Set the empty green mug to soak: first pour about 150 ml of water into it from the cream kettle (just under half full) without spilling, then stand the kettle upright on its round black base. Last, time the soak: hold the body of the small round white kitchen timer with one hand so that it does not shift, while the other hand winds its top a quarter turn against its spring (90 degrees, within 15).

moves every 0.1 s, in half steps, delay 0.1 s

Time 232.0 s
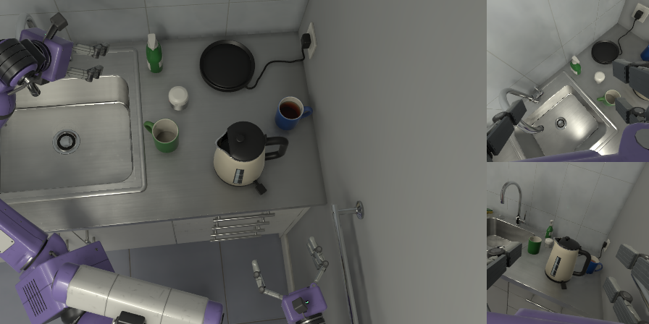C572 R549823296468511594594492533128e572874177 L430782405526577558591500459128e363789331

hold
R500494500 L500494498e496484486
R500478498e500480500 L498478498e494454468
R500460498e500462498 L498458496e495430458
R500452498e500452498 L498450496502500498500e497422460
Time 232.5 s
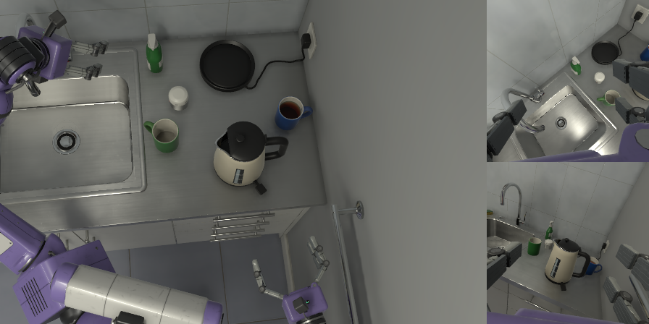C572 R549818296468511594594492533128e572869177 L430777405526577558591500460128e362780325

R500454500e498452498 L500452500e498428466
R500464502500500500500e493460495 L502464504500500500500e499434474
R500482502e493474495 L502482504e502450480
R502498502 L502498504e502476486
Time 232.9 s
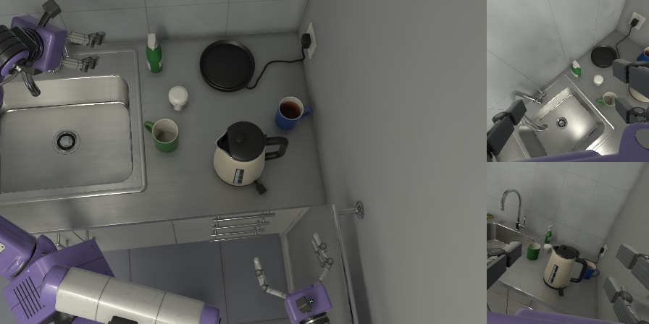C572 R549810296468511594594492533128e571860176 L430769405526577558592500460128e362766319

Le504494496
L500498500500500500500
hold
hold
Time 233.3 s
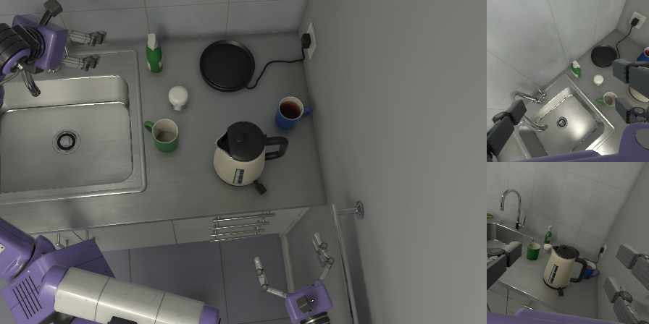C572 R549811297468511594594492533128e571861176 L430770405526577558592500460128e363765319

L521502506501504494460
L544506511500508486460
L571514518502512480460
L591518524503516471500
L607522522500518464460
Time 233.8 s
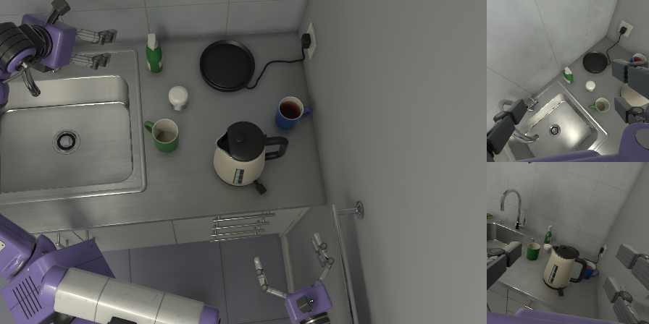C572 R549811296468511594594492533128e571861176 L441772408538573556588490454115e364770326

L613524517499518460460
L616530509497516456460
L617532500492516453460
L616536493490514449460
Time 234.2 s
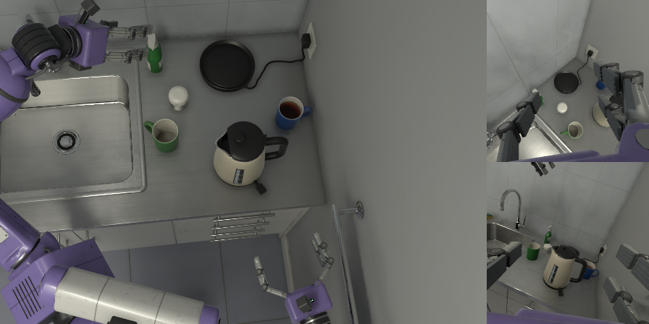C572 R549811297468511594594492533128e571861176 L466778411565559549575464444080e365779336

L613540487486512445500
L608542475479510444500
L603546468475508442500
L598552458469506443500
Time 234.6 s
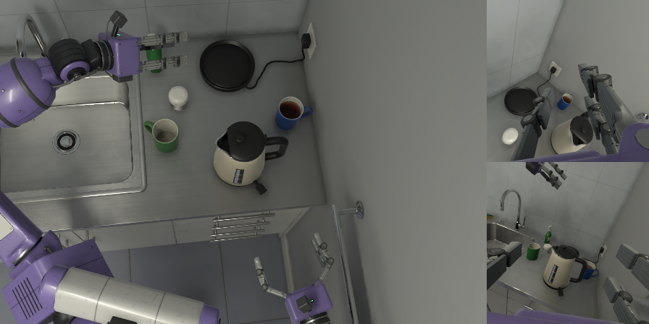C572 R549811296468511594594492533128e571861176 L492788406589530535545428448046e367784341

L593554449465506444500
L586554440462504446500
L581554434456502451500
L578550426454502453500
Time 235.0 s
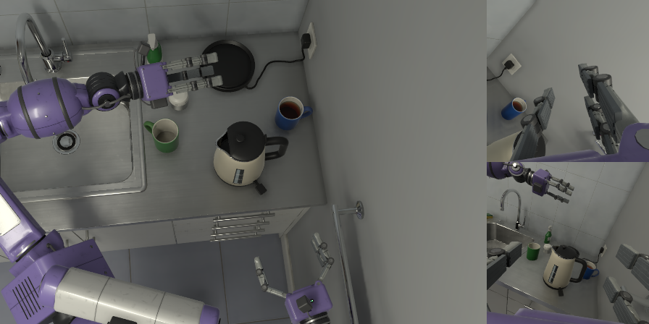C572 R549811297468511594594492533128e571861176 L509798395596504528514406468046e372794349

L575548421453502457500
L569550417451502463500e556580552
L564546414454502465500
L562544412452502467500
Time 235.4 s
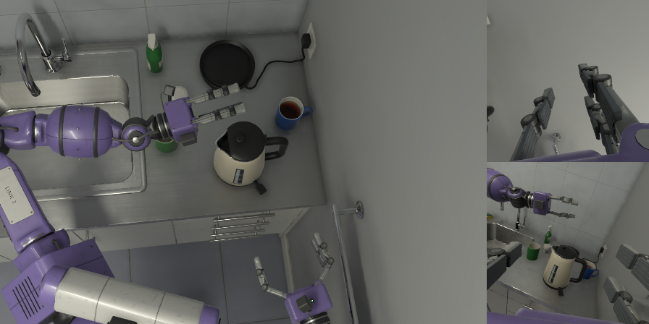C572 R549811297468511594594492533128e571861176 L525809378594485530484401504046e384812361

L560546412450502472500
L562544414453500473500
L565544416453498475500e620628512
L571546421453496475500e638636492
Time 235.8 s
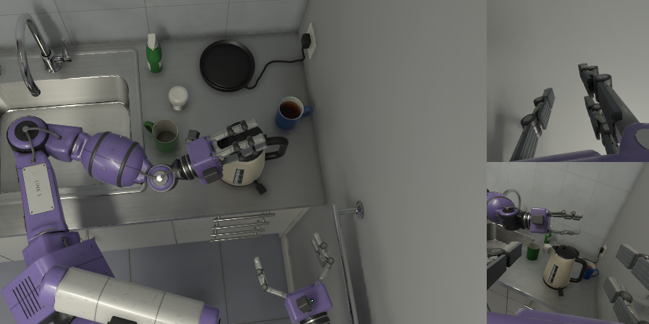C572 R549810297468511594594492533128e571860176 L538819359590477537463415538046e407839366

L578544430454492471500e653642468
L585544452456482467500e662642439
L587536470460476464500e659626415
L581538491462468464500e647604398
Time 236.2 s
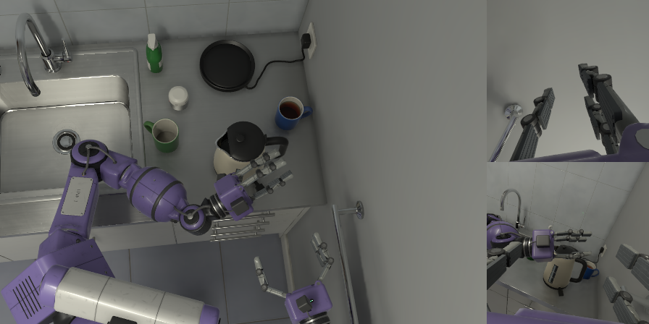C572 R549810297468511594594492533128e571860176 L555828346580473554442443558046e441868354

L570542512463462462500e634578392
L554550530465456462500e616552394
L537564544466452466500e603532399
L518578550466448472500e588518409
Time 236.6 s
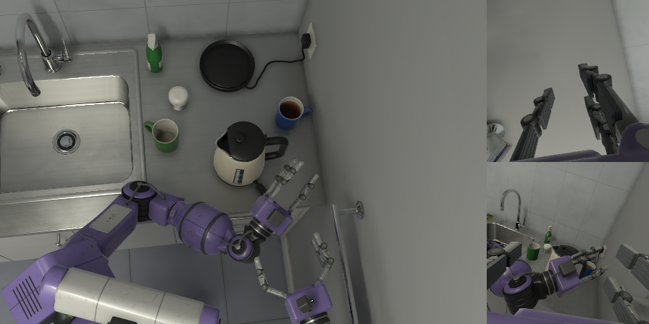C572 R549810296468511594594492533128e571860176 L569838350552473581415478547046e467881331

L500592554469448475500
L486600550472450481500
L475602541473452489500
L469594532477460495500
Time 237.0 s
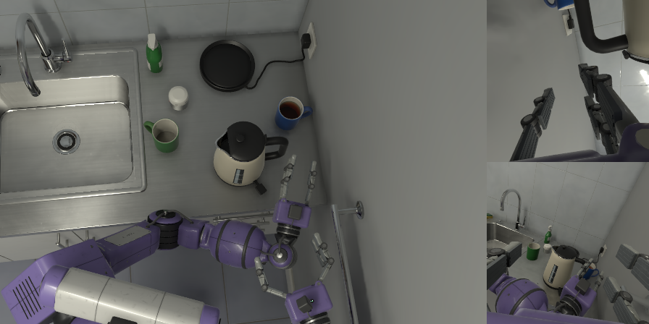C572 R549811296468511594594492533128e571861176 L569858360513487598401501513046e481882315

L471582524482468498500
L476562517486476500500
L485542512490484499500e515490490
L493522507494492499500
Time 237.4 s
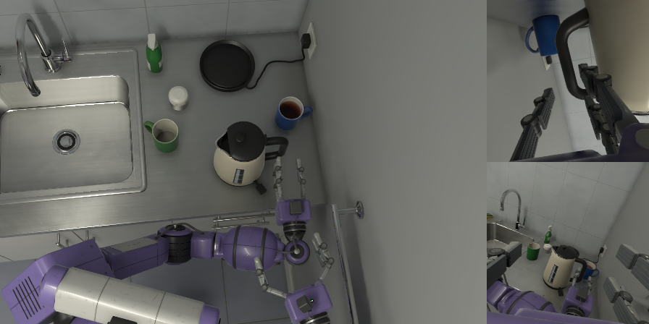C572 R549810297468511594594492533128e571861176 L563874364491499600400503491046e485881309

hold
hold
L500500502500500500500
hold
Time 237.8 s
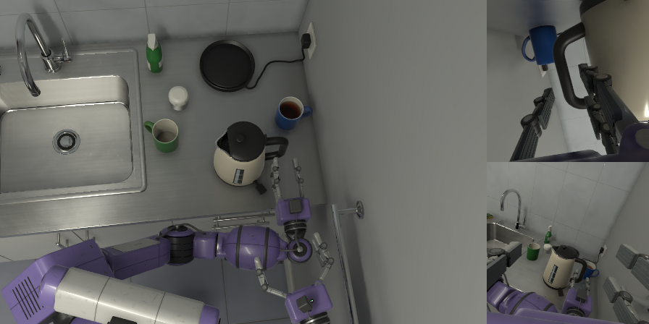C572 R549810296468511594594492533128e571861176 L563876365489501599401504488046e486880309

hold
L500500514
L499500530
L499500544
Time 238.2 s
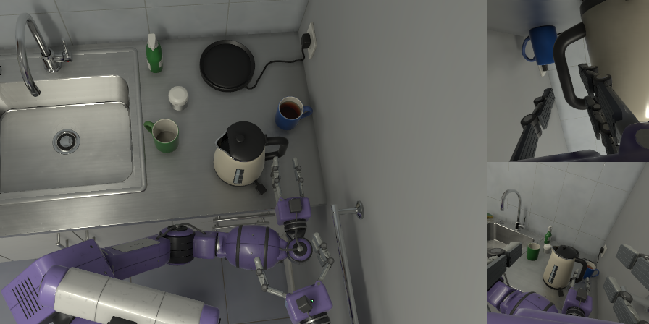C572 R549810296468511594594492533128e571861176 L562876368488501599401504488046e486880310

L498500549
L496502549
L494502549
L494500549
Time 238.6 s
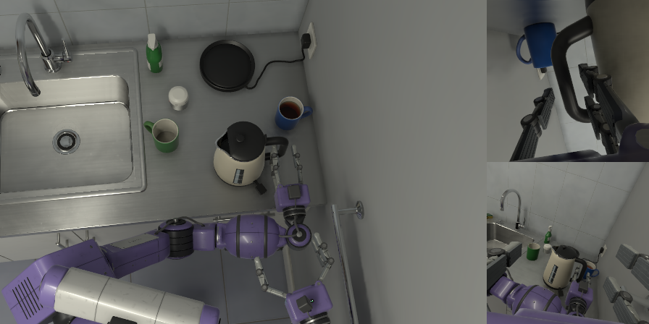C572 R549810296468511594594492533128e571861176 L562876379488501599401504488046e485878315

L494498549502502500500
L495500545
L496500537
L497500523
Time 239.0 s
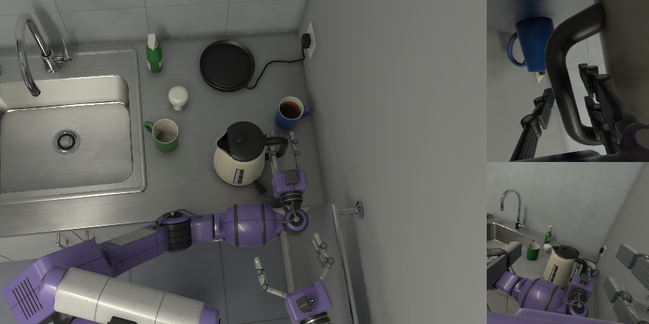C572 R549811297468511594594492533128e571861176 L561876388489500599401504489046e484877319

hold
hold
L500500500500500502460
L500500500500500502460
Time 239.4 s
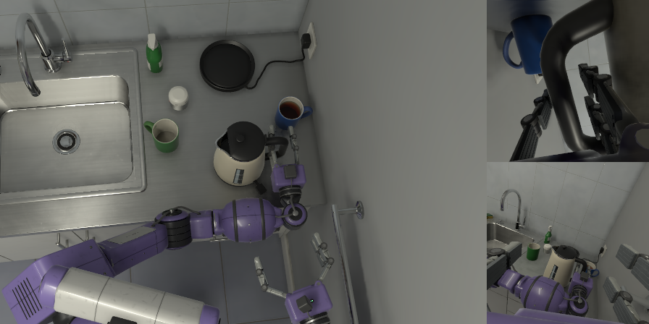C572 R549810296468511594594492533128e571861176 L560876390489500599401504489046e483877319

L500500500500500500460
L500500498500500500460
L500500500500500500467
hold
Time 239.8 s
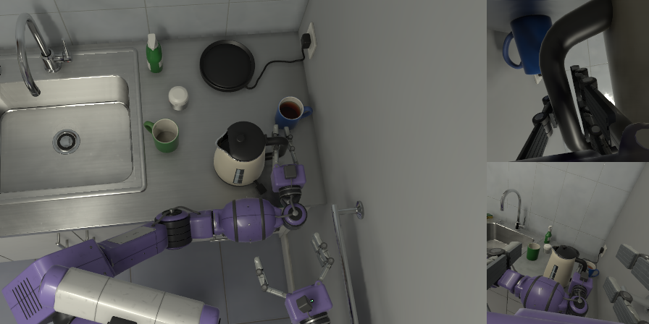C572 R549811297468511594594492533128e571861176 L560876390489500599401505489020e483877319

hold
hold
hold
L500492498499498510500
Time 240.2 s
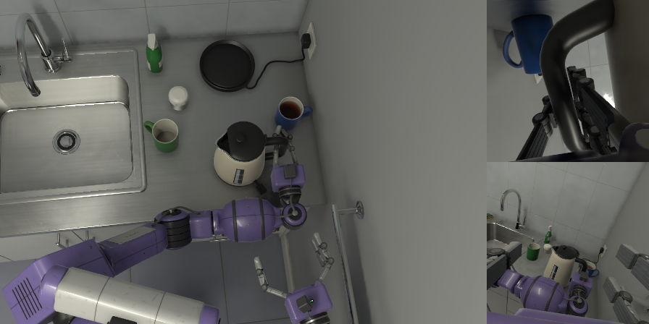C572 R549810297468511594594492533128e571861176 L560876390489500599401505489015e483877320

L500482498498498516500
L498462498498500520500
L498442498496500521500
L496428498494500521500
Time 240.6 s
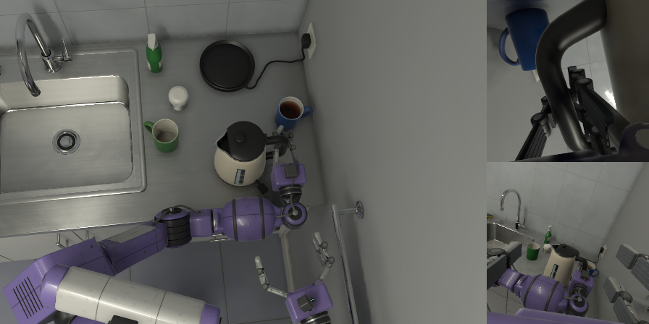C572 R549811297468511594594492533128e571861176 L560870390489499599401499489015e483876321

L496424498494500519500e501482524
L496436498496500515500e503482522
L498454498497500512500e504486514
L498474498e503490506
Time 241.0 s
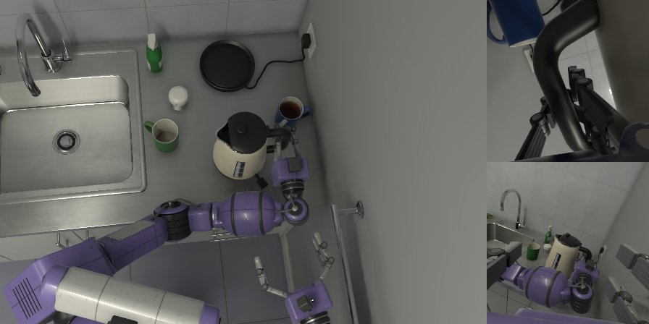C572 R549811297468511594594492533128e571861176 L559857390489499599401493489015e483874325

Le502494504
hold
L500496500495500511500
L500492500495500513500
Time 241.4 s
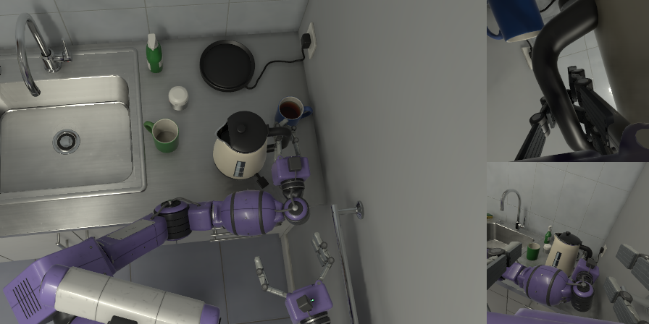C572 R549811297468511594594492533128e571861176 L559857390489500599401493489015e483873325

L500494498495500513500
L500496498495500513500
hold
hold
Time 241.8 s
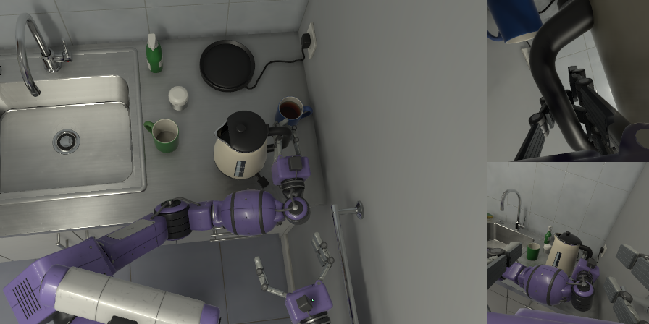C572 R549811297468511594594492533128e571861176 L559857390489500599401491489016e483873325

L500494498
hold
L500494496
L500492496
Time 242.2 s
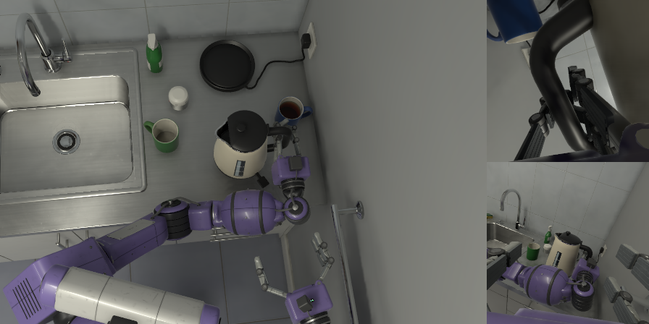C572 R549811297468511594594492533128e571861176 L559857390489500599401491489016e483873325

hold
hold
hold
L493494513497496508500
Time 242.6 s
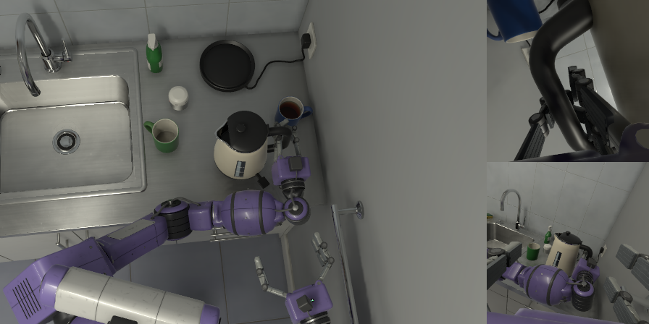C572 R549811297468511594594492533128e571861176 L559857389489500599401491489016e483873325

L485492528497494508500
L475490545497490506500
L468490556496488504500
L460488569496486502500
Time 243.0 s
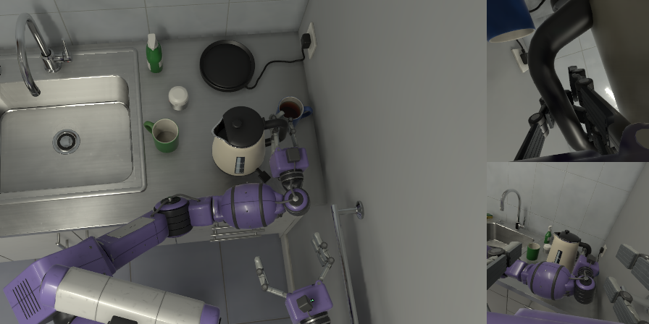C572 R549811297468511594594492533128e571861176 L554856399482499598402493482016e483871328

L452484574498484500500
L448480572499484494500
L443478567501484490500
L440474557504484485500
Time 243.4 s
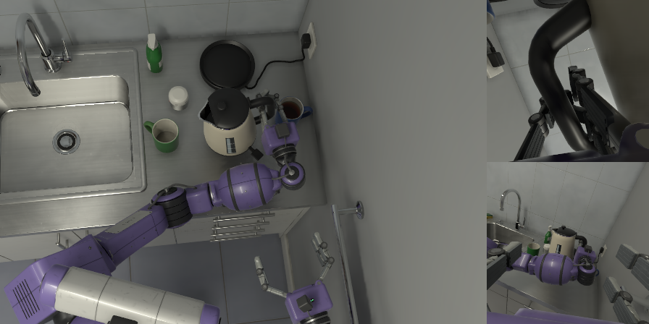C572 R549811297468511594594492533128e571861176 L544853415470500595405504470016e482866334

L440470551506486483500e483484530
L443470543506488481500e483486528
L446472537506488479500e485488524
L454474523506490479500e488494518
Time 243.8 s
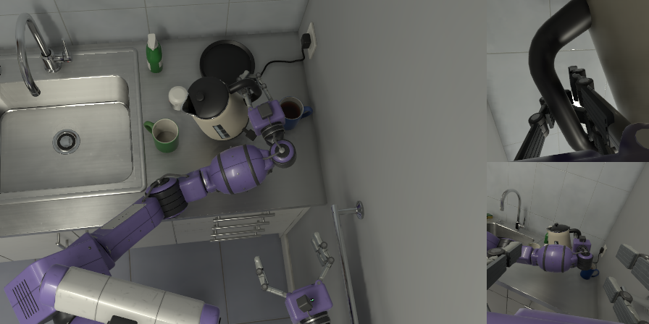C572 R549811297468511594594492533128e571861176 L531848425460499592411526462016e478864339

L465474512506494479500e487500512
L474476499508498479500e487504506
L477478493507498477500e486508504
L481482488509500477500e488510501
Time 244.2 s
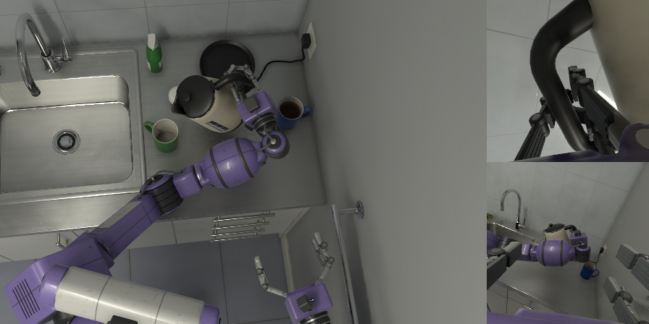C572 R549811297468511594594492533128e571861176 L525844427458500591420547463016e474866341

L481486488509500477500e488514499
L481486488509500475500e488512499
L479490488509498475500e488512499
L479488488509498477500e488512497
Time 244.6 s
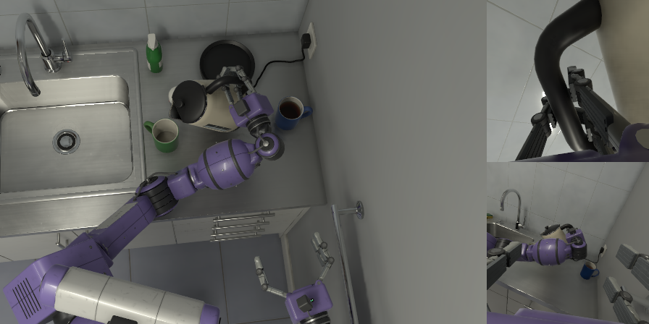C572 R549811297468511594594492533128e571861176 L520843424458500591432567469014e471870340

L479490488509500477500e488514497
L483492490508500479500e490512497
L485492492506500483500e494508497
L489492493503500488500e496504496
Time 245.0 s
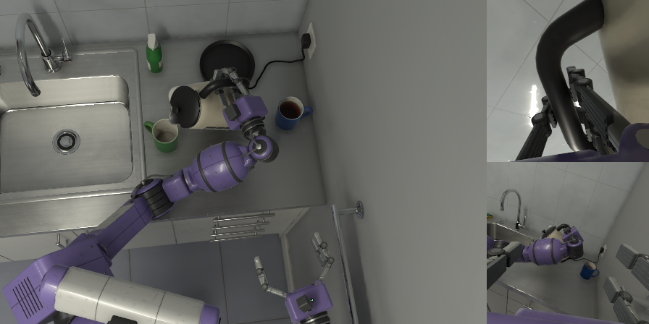C572 R549811297468511594594492533128e571861176 L516842423458500591445580475014e468873339

L491494493501500492500e498502498
hold
L498494498498498498500
L500494498498498496500
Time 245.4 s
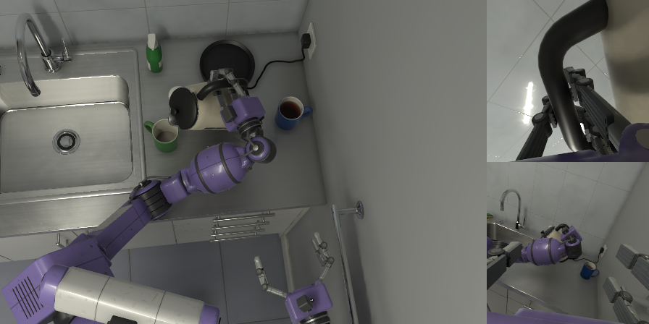C572 R549811297468511594594492533128e571861176 L515842422458500591449583476013e468873339

L500494498498500496500
hold
L498492496498500498500
L493492495501500492500
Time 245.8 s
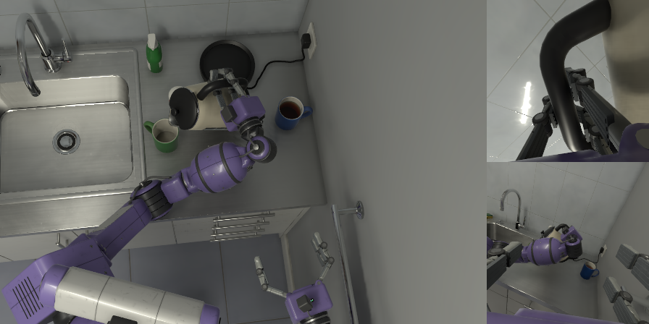C572 R549811297468511594594492533128e571861176 L515842422458501591451584476012e468873339

L489494491505500487500
L485494490504500485500
L483494490504500485500
L481486490504500485500
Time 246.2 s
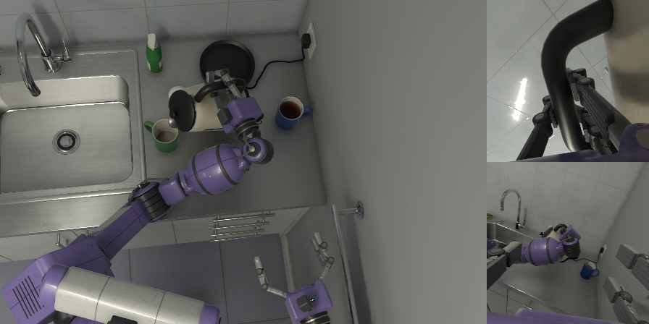C572 R549811297468511594594492533128e571861176 L512842421459501591460590480012e466876338

L481480490504498485500
L481476490504498485500
L481476488506500485500e489504505
L481474488506500485500e487504506
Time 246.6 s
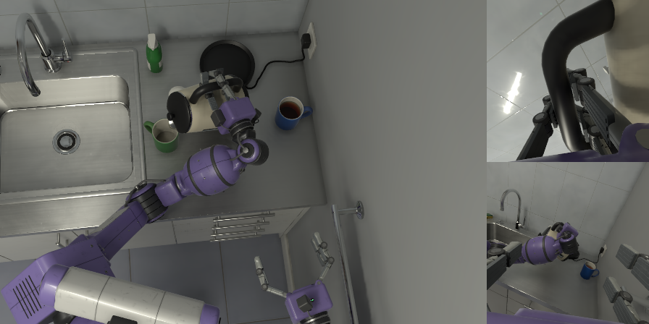C572 R549811297468511594594492533128e571861176 L508839419459501591470594485012e463878338

L481474490504500485500e492502503
L485480492503498488500e496502500
L491488493501498492500e498502498
L493490495501498494500e498500498
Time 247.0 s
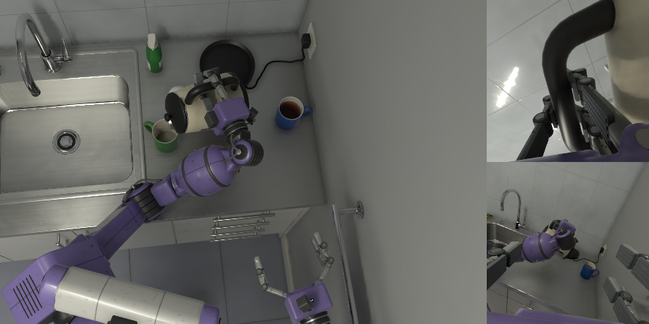C572 R549811297468511594594492533128e571861176 L505836417458502591478597488012e462878338

L494488497501500494500
L493490495501500492500
L493490495501500492500
L493488495501500492500
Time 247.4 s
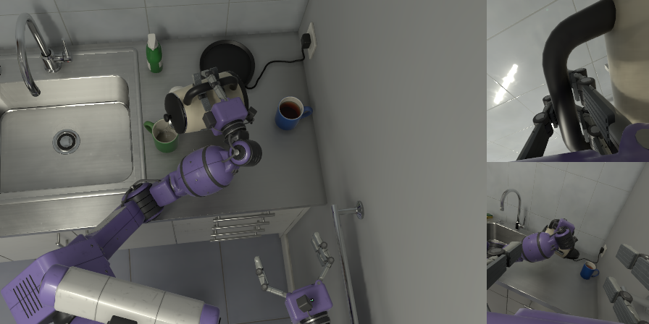C572 R549811297468511594594492533128e571861176 L504835417459502591482598490011e462879338

L493488495501500492500
L493488495501500492500
L493490495501500494500
L493490495501500494500
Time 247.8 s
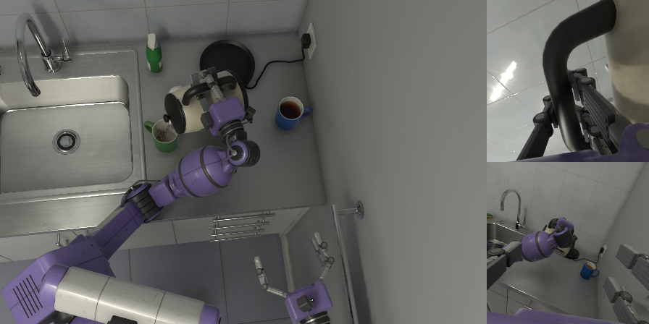C572 R549811297468511594594492533128e571861176 L502834416459502591485599491011e461879338

L491490495501500492500
L491488495501500492500
L493488495501498492500
L493490495503498494500
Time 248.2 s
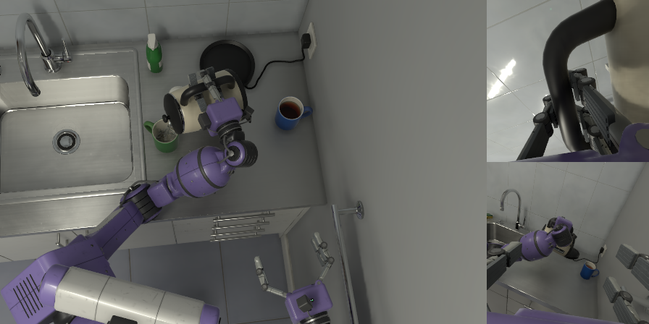C572 R549811297468511594594492533128e571861176 L501833416458502591489599493011e461879338

L493490495501500494500
L491490495501500492500
L491488495501500492500
L493490495501500492500
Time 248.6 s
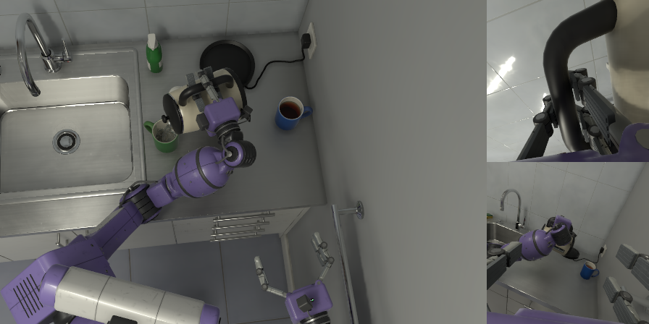C572 R549811297468511594594492533128e571861176 L499831415459502591492600495011e460880337

L493492495501500494500
L493492493501500492500
L493490495501500492500
L496490496
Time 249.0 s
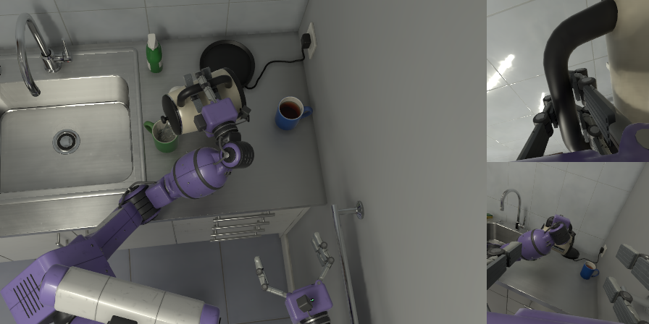C572 R549811297468511594594492533128e571861176 L498831414459502591495600496011e460880337

L500496498500500498500
L517506504495500507500
L532516512490500517500
R500500498 L540522515488500521500
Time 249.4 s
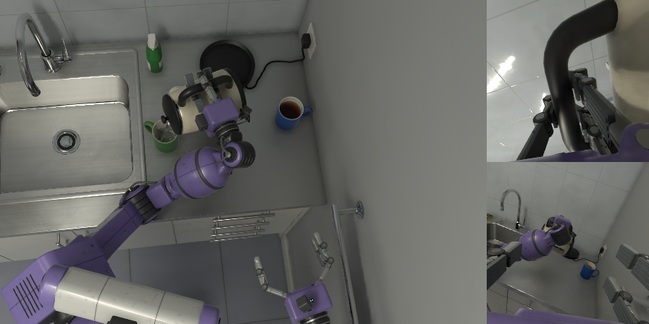C572 R549811297468511594594492533128e571861176 L501833416458501591487599493011e461879337

L540526515486500522500
L538526514486502522500e513486507
L534526514487502524500
L532518514487502524500
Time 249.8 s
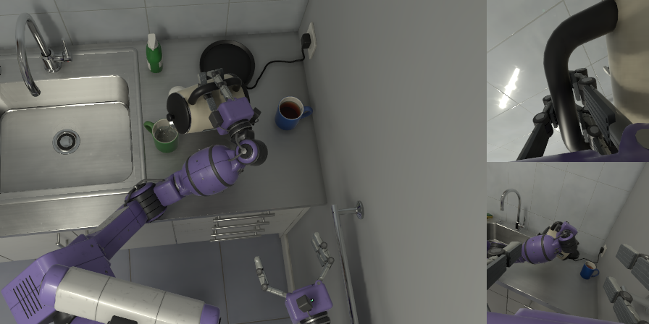C572 R549811297468511594594492533128e571861176 L511841420458501591466593483011e464877338

L530508513486502522500
L519500506491502513500
L506496499
hold
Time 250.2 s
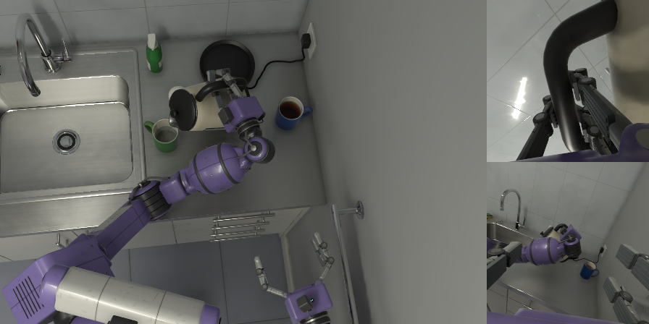C572 R549811297468511594594492533128e571861176 L514842422458501591459589480011e467875339

L498496496496500500500
hold
L500494498
L500494498498500502500
